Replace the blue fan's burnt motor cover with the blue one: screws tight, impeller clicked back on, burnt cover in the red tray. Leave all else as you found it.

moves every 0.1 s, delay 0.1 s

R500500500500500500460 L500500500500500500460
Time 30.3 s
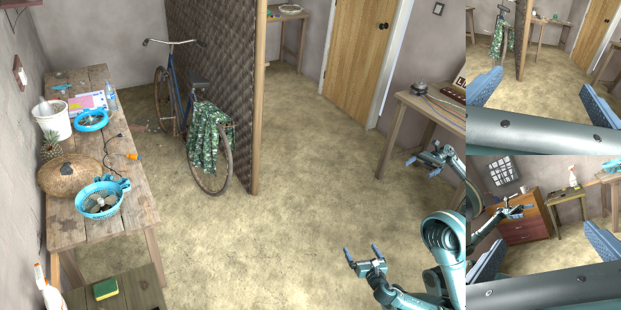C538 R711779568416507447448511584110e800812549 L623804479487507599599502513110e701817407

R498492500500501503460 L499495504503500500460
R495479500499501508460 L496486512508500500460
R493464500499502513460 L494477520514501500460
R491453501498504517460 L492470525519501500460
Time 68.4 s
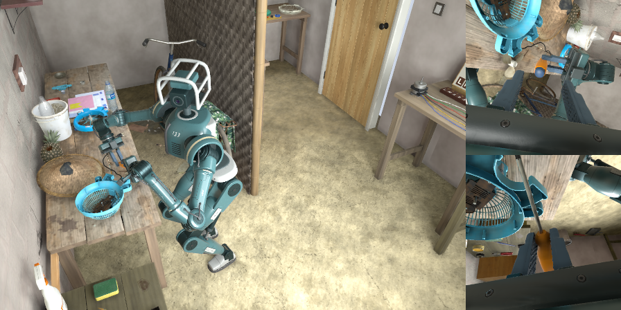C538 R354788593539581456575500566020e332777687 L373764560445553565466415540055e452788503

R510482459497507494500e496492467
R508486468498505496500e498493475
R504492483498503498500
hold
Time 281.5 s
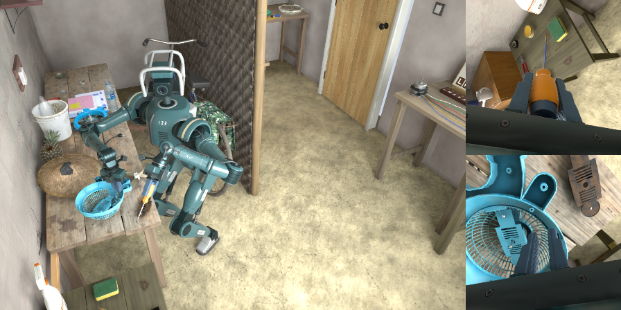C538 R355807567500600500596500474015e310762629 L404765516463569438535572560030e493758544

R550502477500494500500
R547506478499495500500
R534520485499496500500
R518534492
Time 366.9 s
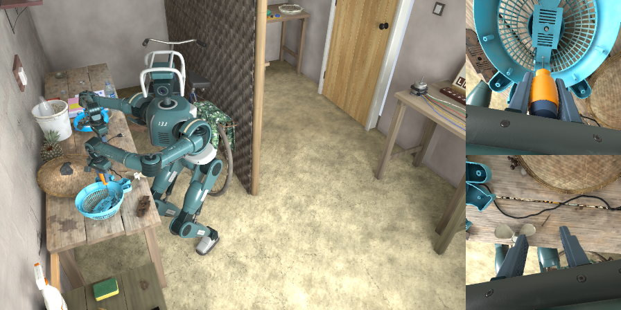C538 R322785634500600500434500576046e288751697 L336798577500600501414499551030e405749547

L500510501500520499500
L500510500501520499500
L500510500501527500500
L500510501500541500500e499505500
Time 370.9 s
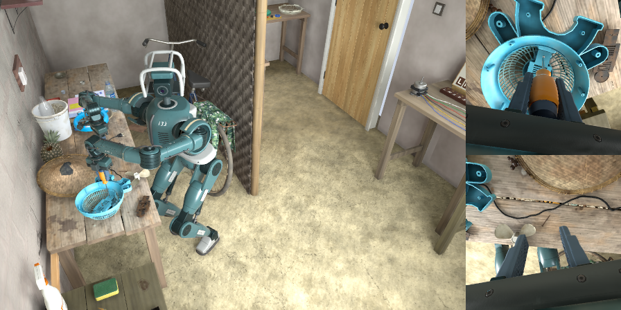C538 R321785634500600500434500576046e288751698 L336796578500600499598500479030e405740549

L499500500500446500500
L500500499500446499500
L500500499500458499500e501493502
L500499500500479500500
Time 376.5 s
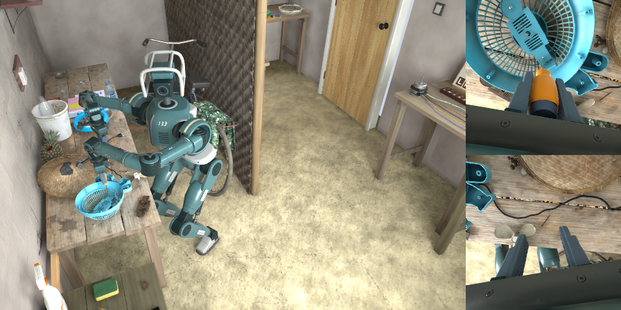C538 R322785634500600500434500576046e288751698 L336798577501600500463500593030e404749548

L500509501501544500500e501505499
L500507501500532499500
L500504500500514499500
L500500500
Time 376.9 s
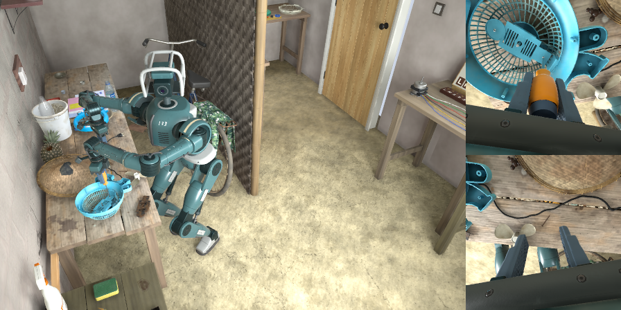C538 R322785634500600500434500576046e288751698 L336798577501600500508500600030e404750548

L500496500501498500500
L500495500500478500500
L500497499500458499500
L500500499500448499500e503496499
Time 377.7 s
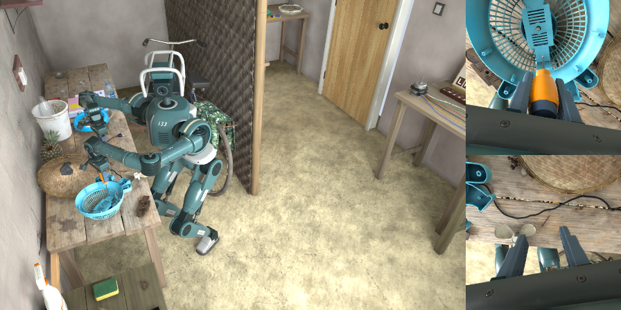C538 R321785634500600500434500576046e288751698 L336797577500600501421499561030e405748548

L501499500500446500500
L501500500501446500500
L501500500501446499500e503495499
L501500501500446499500
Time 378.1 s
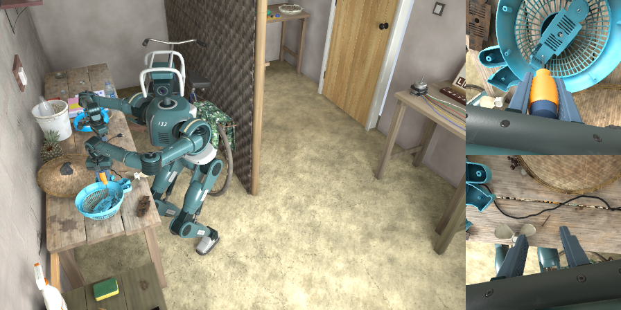C538 R321785634500600500434500576046e288751697 L336797577499600502401499485030e406747547

L500500501500446499500
L500500501500446499500
L500500501500446499500e501493501
L500500501500446500500
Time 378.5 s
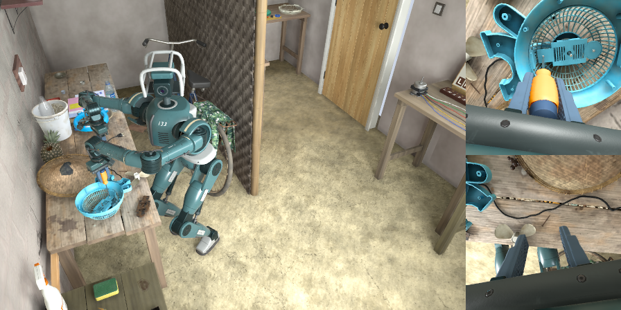C538 R321785634500600500434500576046e288751698 L336797577499600500442500419030e406745547

L500500501500446500500
L500500501501446500500e501494501
L500500501501446499500
L500500501500446499500
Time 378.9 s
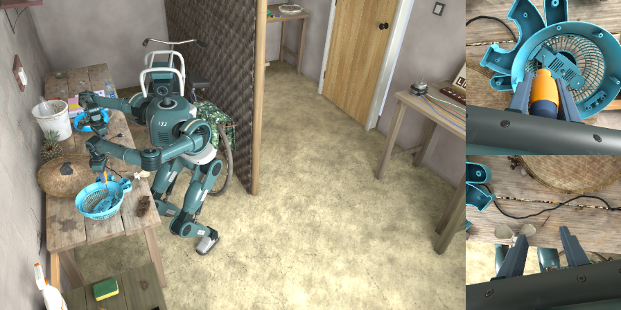C538 R321785634500600500434500576046e288751698 L336797578499600500518500402030e406742548

L499500501500446499500e499492503
L499499501500446500500
L499499500500446500500
L499500500500446500500
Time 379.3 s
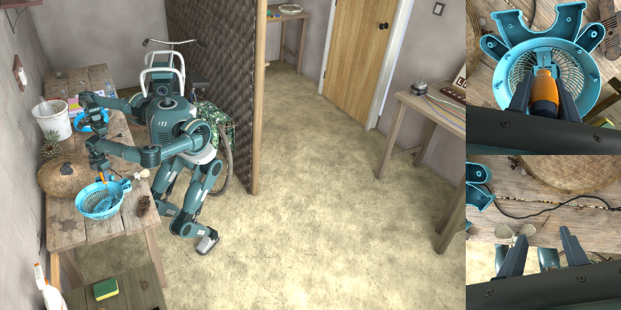C538 R321785634500600500434500576046e288751698 L336797578500600499583499444030e406739549

L499500500500446500500e499493503
L499500500501446499500
L499500500501446499500e499491504
L499500500500446500500
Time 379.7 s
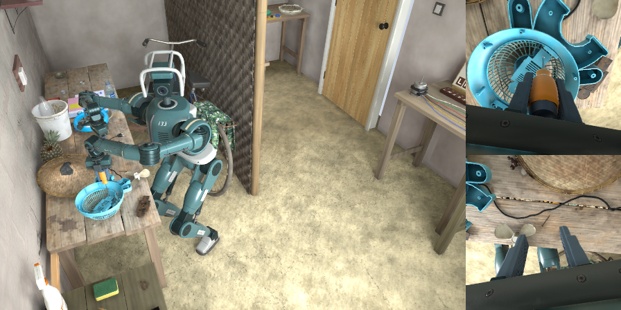C538 R321785634500600500434500576046e288751698 L336797578501600499598499520030e405737550

L499499499500450500500
L500500499500468500500
L500500499500488500500
hold
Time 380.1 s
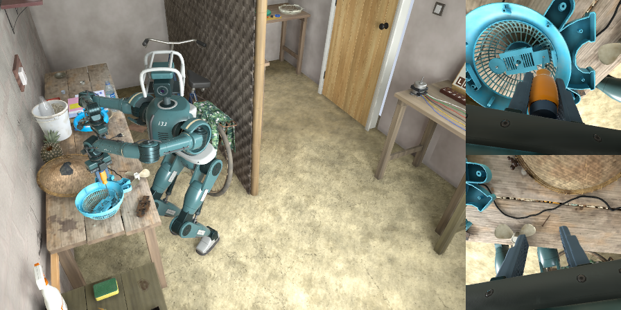C538 R321785634500600500434500576046e288751698 L336797578501600499571500571030e405734551

hold
L501501500
L501503501
L501505501
L501506500
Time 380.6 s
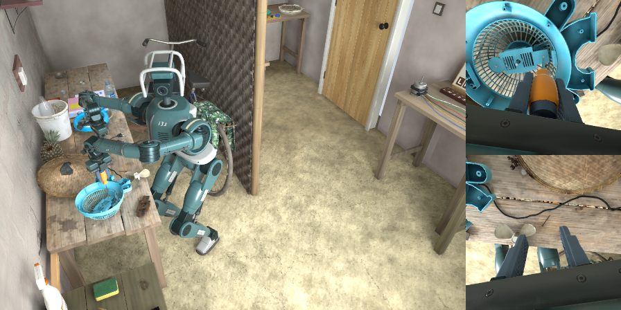C538 R321785634500600500434500576046e288751698 L336797578501600500570500571030e405734551

L501507500
L501510500500503500500
L501510500500522499500e499505499
L501511500500542499500e500507498
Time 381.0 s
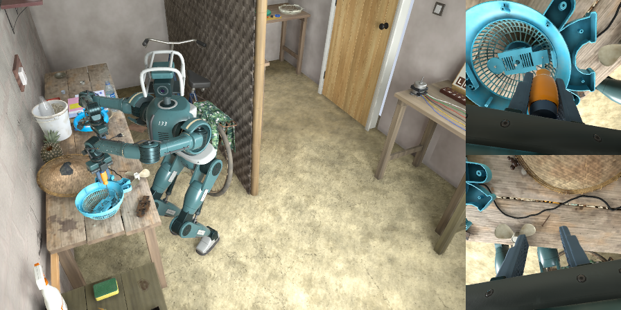C538 R322785634500600500434500576046e288751698 L336798578500600499571500570030e405735551

L502511500500552500500e499510497
L502511500500552500500
L502511500500540499500
L501511500500527499500
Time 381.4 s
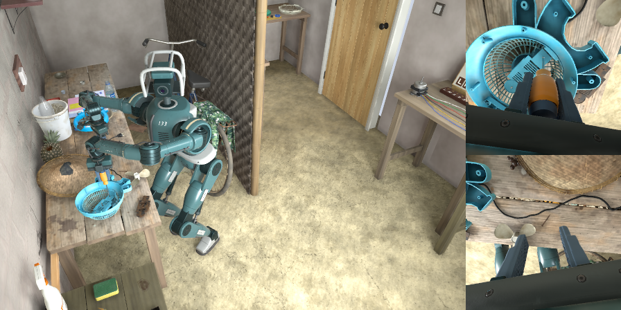C538 R322785634500600500434500576046e288751698 L336798578499600499599501512030e406737550

L501511500500520499500
L501511500500519499500
L501511500500519499500
L501511500500519500500
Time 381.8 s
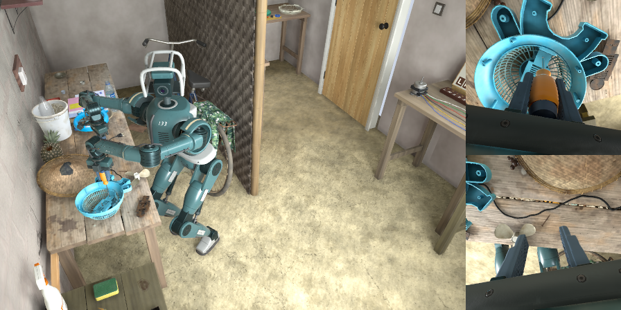C538 R322785634500600500434500576046e288751698 L336798578500600499598500479030e406738549

L501511499500519500500e501504498
L501511499500519499500
L501511499500519499500
L501511500500519500500
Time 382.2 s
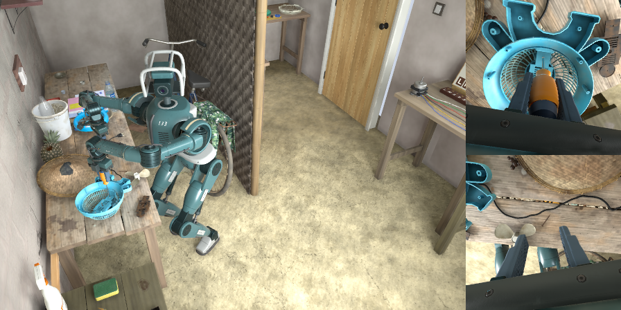C538 R322785634500600500434500576046e288751698 L337798578499600499588500452030e406739549

L501511500500520500500
L501511499500522499500
L501511499500533499500
L501511499500546500500e502508497
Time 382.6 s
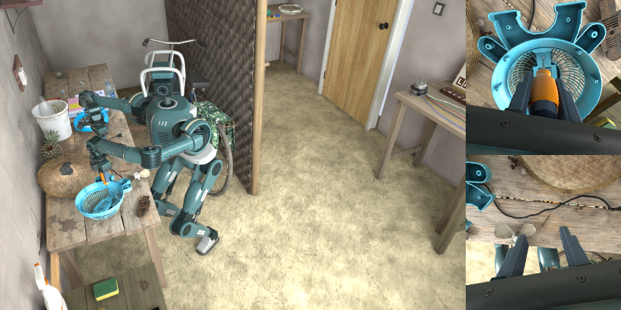C538 R322785634500600500434500576046e288751698 L337798578499600499573500432030e406740548

L501511499500553500500e502508497
L501511499500553500500e501509497
L500511499500541500500
L500511500500527500500
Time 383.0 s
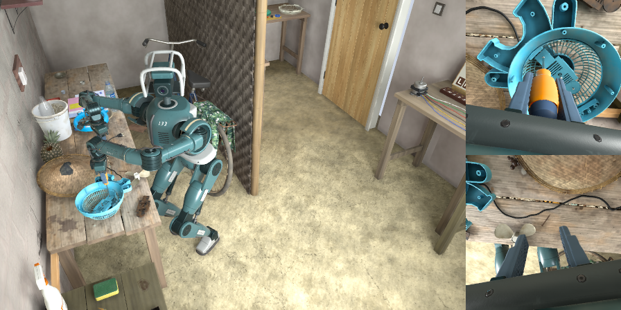C538 R322785634500600500434500576046e288751698 L337798578498600499505499400030e407742547

L500511500500520499500
L500511500500519499500
L500511500500519500500
L501511500501522500500
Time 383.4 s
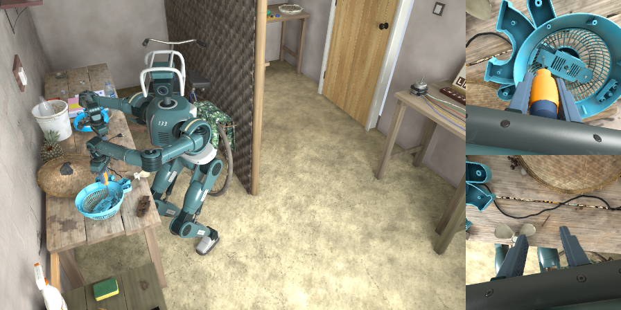C538 R322785634500600500434500576046e288751698 L337798578498600499480499402030e407743547

L500511499501534500500e499507499
L500511499500547500500e499507499
L500511500500553500500e499509499
L500511500500554500500e499510499
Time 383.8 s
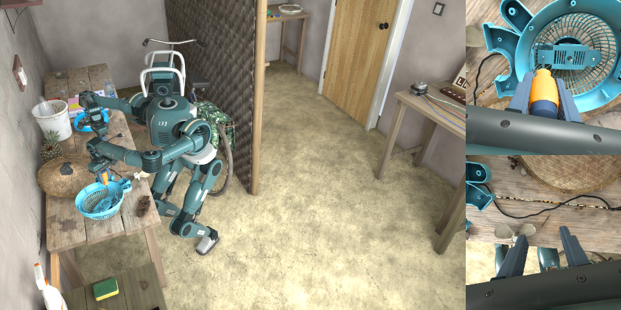C538 R322785634500600500434500576046e288751698 L337798577498600500431499428030e407745547

L500511500500555500500e497509500
L500511500500555499500e498508500
L500511500500555499500e498509500
L500511501500553499500e498510500
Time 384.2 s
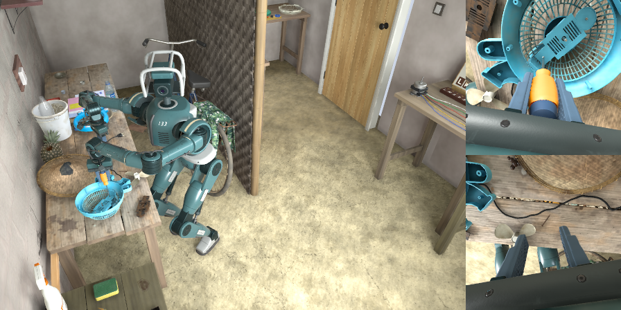C538 R322785634500600500434500576046e288751698 L337798577499600501401499487030e406746547

L500511501500542499500e499507500
L500511501501531499500
L500511500501525499500
L501511501500524499500
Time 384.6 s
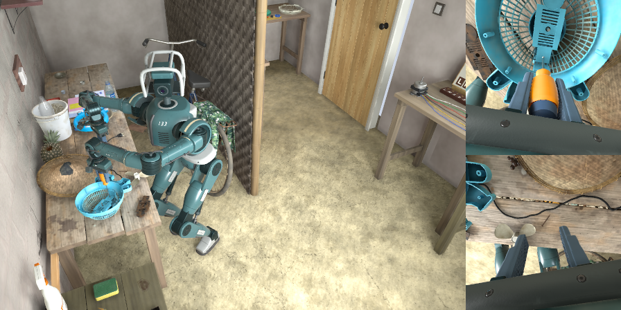C538 R322785634500600500434500576046e288751698 L336798577499600501411499546030e406747547

L501511501500523499500
L501511501500523499500
L501511500501523499500
L501511500501523499500
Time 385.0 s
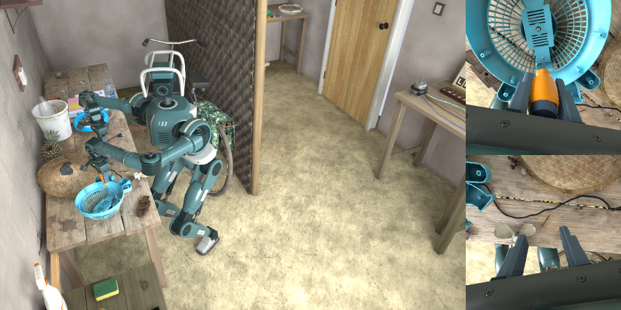C538 R322785634500600500434500576046e288751698 L336798577500600500430499572030e405748547

L501511501501518499500
L501511501500512499500
L501511501500509499500
L501511500501509498500
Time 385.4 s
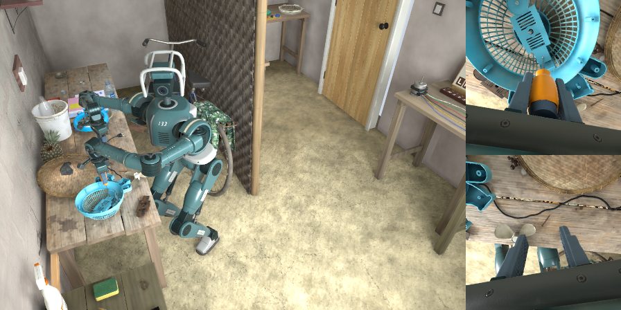C538 R322785634500600500434500576046e288751698 L336798577499600500451500587030e405749547

L501511500501509498500e500502500
L501511501500510499500
L501511501500514499500
L501511501500520499500
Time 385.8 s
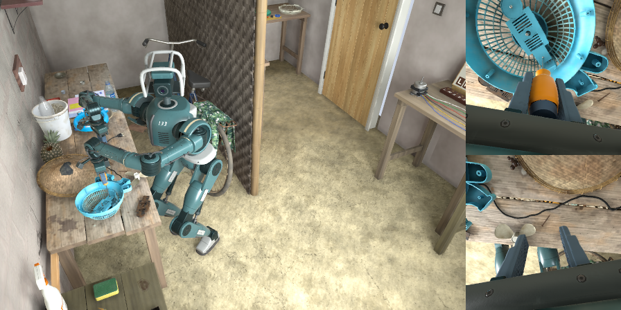C538 R322785634500600500434500576046e288751698 L336798577500600500462500592030e405748548

L501511500501523499500
L501511500500523499500
L501511500500517499500
L499501499500500500500
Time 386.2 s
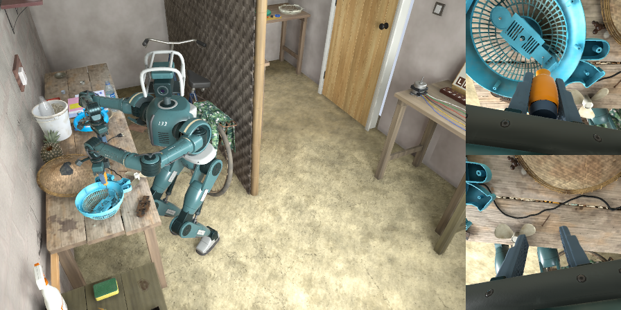C538 R322785634500600500434500576046e288751698 L336798577500600500487500599030e405749548

hold
hold
hold
L500501500
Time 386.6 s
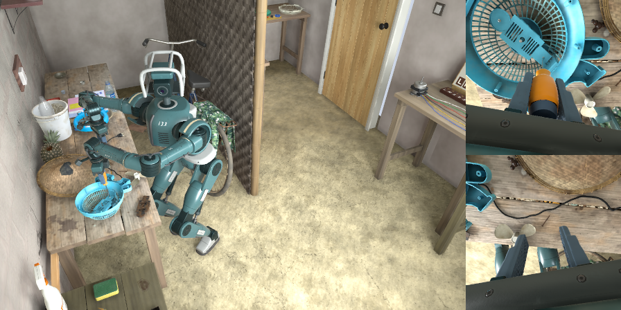C538 R321785634500600500434500576046e288751698 L336798577500600501487499599030e405749548

hold
L500496500
L500490500
L500481499
L499475497
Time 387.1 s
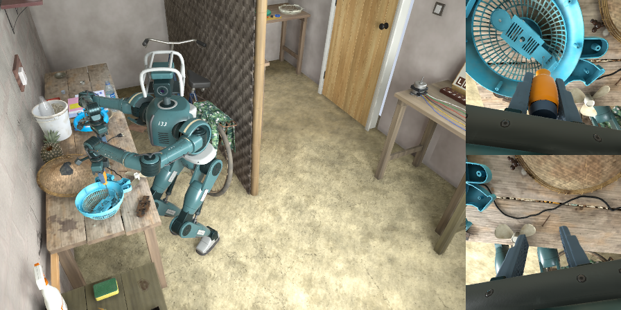C538 R321785634500600500434500576046e288751697 L336795577500600500487500599030e405747548

L495477486500495500500
L490485472500487500500
L487493462500482500500e497494503
L485498458500481500500e496497504
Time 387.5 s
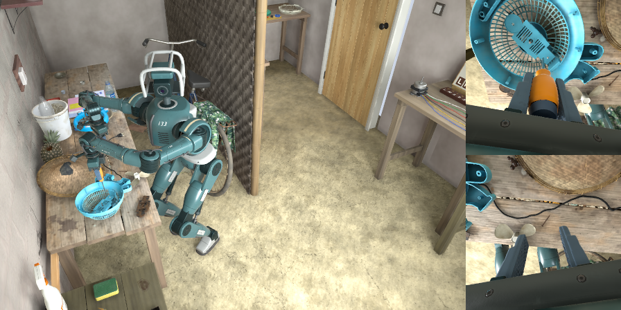C538 R321785634500600500434500576046e288751698 L333787571500600500478500598030e404745549

L486502458500481500500e494500505
L487506460500481500500e490501507
L490510472499480500500
L495514486499480500500
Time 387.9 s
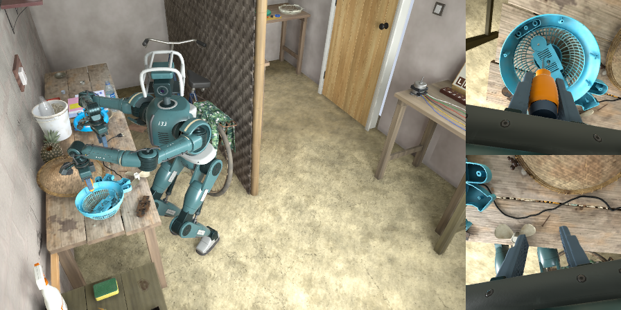C538 R321785634500600500434500576046e288751698 L327788553500600501452499588030e401744551

L499512496500472500500
L500506499500459500500
L500501501500449500500
L500500501500446499500e502498500
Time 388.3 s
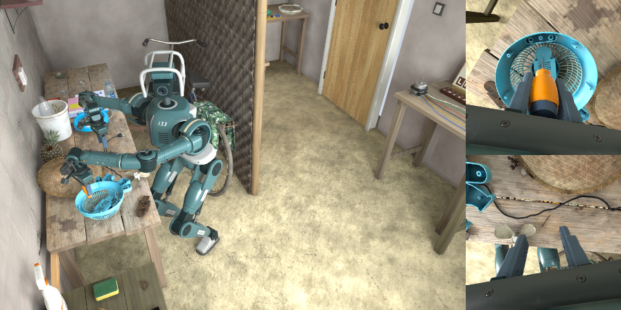C538 R321785634500600500434500576046e288751697 L326792550500600500419499558030e401746551

L501500501501446499500
L500500501501447499500
L500500500500446499500e500498501
L500500500500446499500
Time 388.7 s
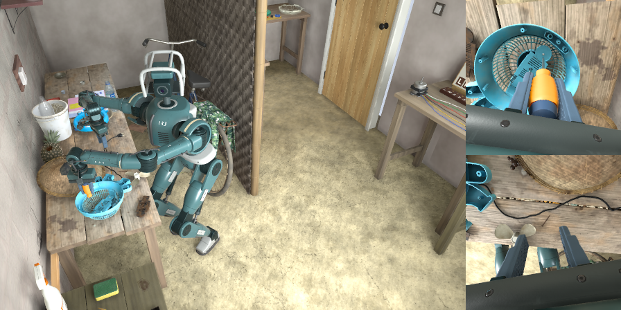C538 R321785634500600500434500576046e288751698 L326792550500600500401500483030e401746551

L500499501500446500500e500495500
L500499501500446500500
L500499500500446499500
L500501500501446499500
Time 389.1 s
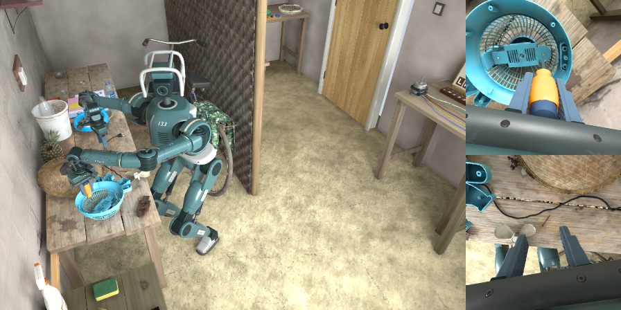C538 R321785634500600500434500576046e288751698 L326792550499600499444499417030e401745551

L500501501501446500500e500497500
L500500500500446500500
L500499500500446499500
L499500500501446499500e499497502
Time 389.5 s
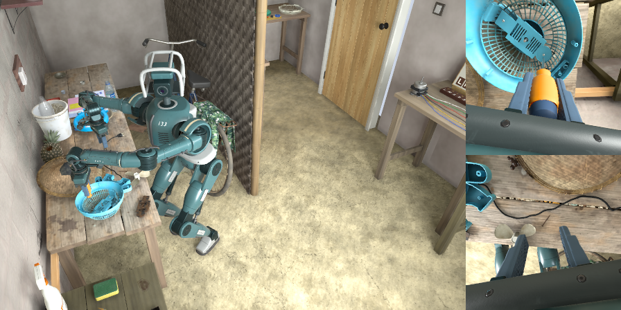C538 R321785634500600500434500576046e288751698 L326792550500600499520499402030e401744551

L499500500500446500500
L500499500500446500500
L500500500500446499500
L500500500501446499500e499496502
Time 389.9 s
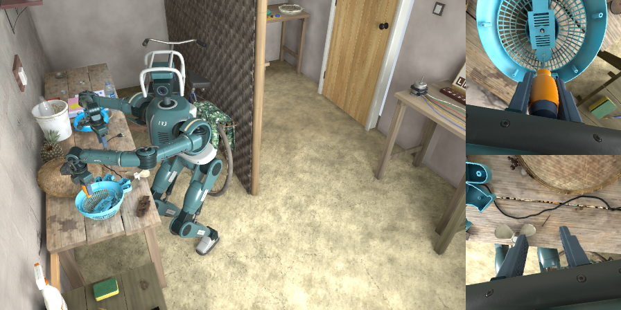C538 R321785634500600500434500576046e288751698 L326792550500600499584500446030e401743552

L499500500500446500500
L500499499500446500500
L500500500501446499500
L500500500501446499500e500495502
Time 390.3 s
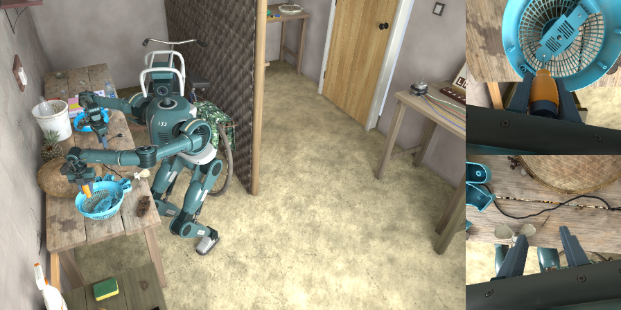C538 R321785634500600500434500576046e288751698 L326792550500600500597500523030e400742552

L500500500500446500500
L500499499500446500500
L500500499500460500500
L500500500500482499500
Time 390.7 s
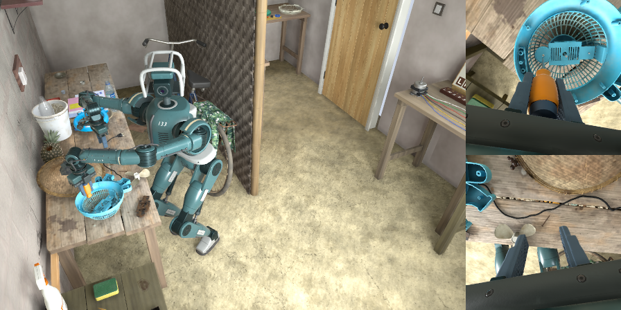C538 R321785634500600500434500576046e288751698 L326792550500600500551500586030e401741553

hold
L500500500500499500500
hold
hold
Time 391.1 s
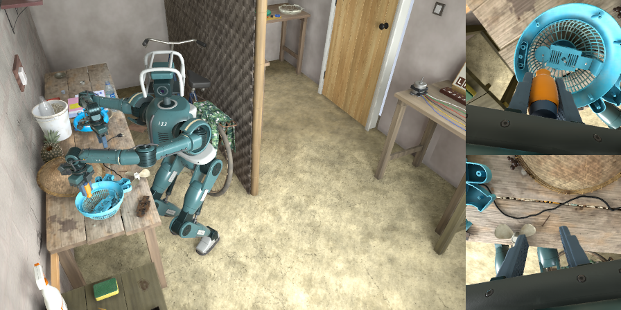C538 R321785634500600500434500576046e288751697 L326792550501600500537499593030e400741553

hold
L500503500
L500507500
L500508499
L500506499
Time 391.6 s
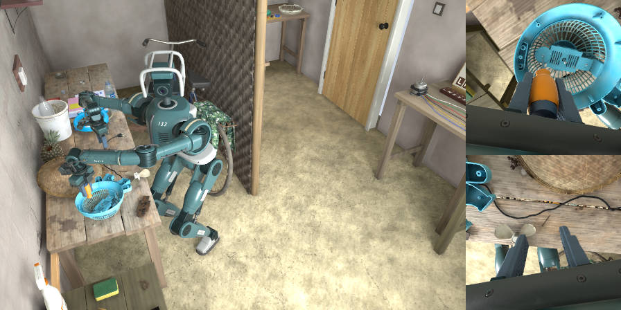C538 R321785634500600500434500576046e288751697 L326794550500600500536499593030e401741553

L500503500
hold
hold
L501502500
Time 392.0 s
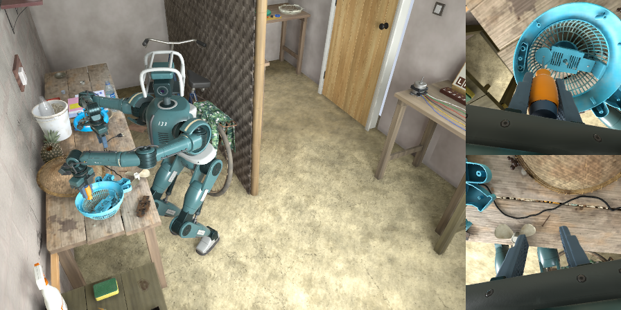C538 R321785634500600500434500576046e288751697 L326795550500600500536500593030e401742552

L501504500
L500506501
L500506501
L500507501
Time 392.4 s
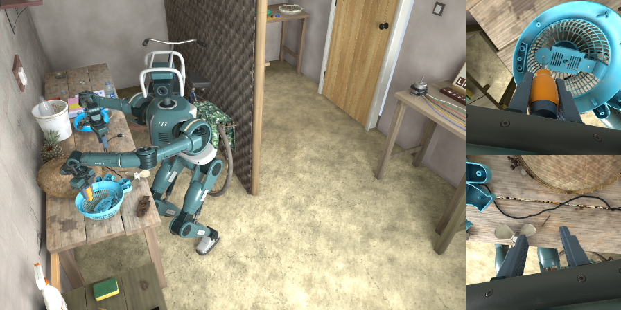C538 R321785634500600500434500576046e288751697 L326797550500600500536500593030e401743552

L501509500500504500500
L501509500500523500500e502503498
L500509500500544500500e500504499
L500509500500554499500e499507500
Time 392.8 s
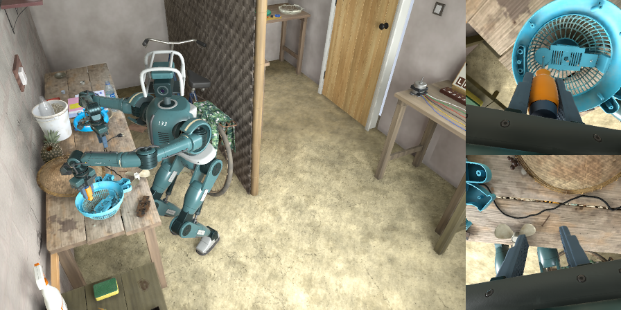C538 R322785634500600500434500576046e288751698 L326797550499600500556500583030e401743551

L500509500500553499500e499507500
L501509500500534500500e501505498
L501509500500514500500
hold
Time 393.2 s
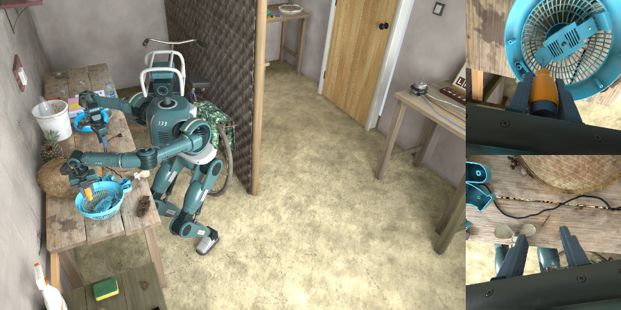C538 R322785634500600500434500576046e288751698 L326797550499600500592501539030e401744551

hold
L500509500500523499500
L500509500500545499500
L501509500500554500500e500506498
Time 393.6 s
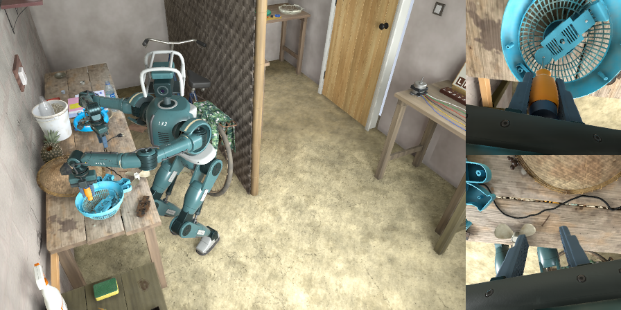C538 R322785634500600500434500576046e288751698 L326797550500600500600500507030e401745551

L501509500500555500500e502505498
L501509500499556500500e499503499
L501509500499556500500
L501509499500556500500
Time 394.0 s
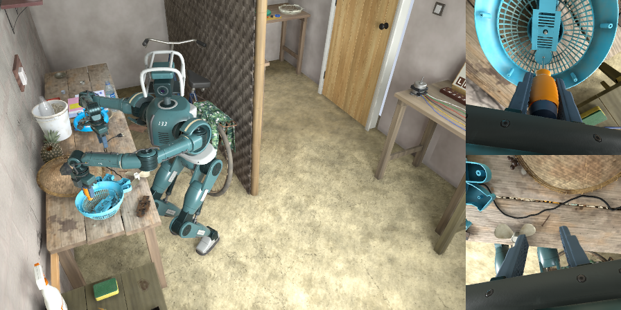C538 R322785634500600500434500576046e288751698 L326797550499600499581500442030e401745551

L501510499500555499500
L500510499500555499500e500506500
L500510499499556500500e500503499
L501510499500556500500e502505498
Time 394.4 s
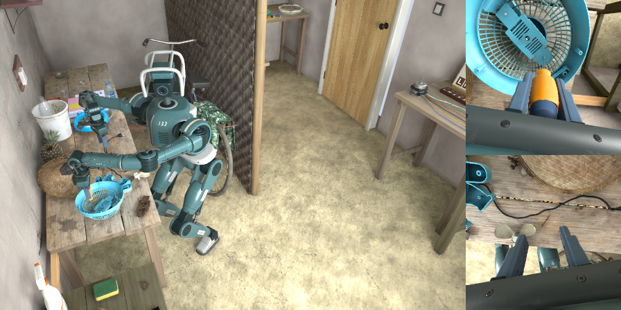C538 R322785634500600500434500576046e288751697 L326797550499600500516500401030e402746551

L501510499500555500500e501506498
L500510499499555500500e499505499
L500510499499556500500
L500510499499556500500
